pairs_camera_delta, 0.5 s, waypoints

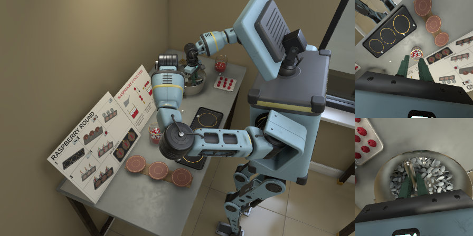R 108 -234 1635, 15 69 71, -59 64 -49, 15. L -35 -60 1118, -1 67 74, -94 25 -24, 25. Base. Camera 1970, 1 -68 -74

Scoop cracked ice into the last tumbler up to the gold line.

R: position x=+0 y=-2 z=-2 rotation rx=+3.3 ry=-3.4 rz=+3.2 grip=-15 | L: position x=+0 y=+0 z=+0 | base forward=+0 left=+0 turn_left=+0.0
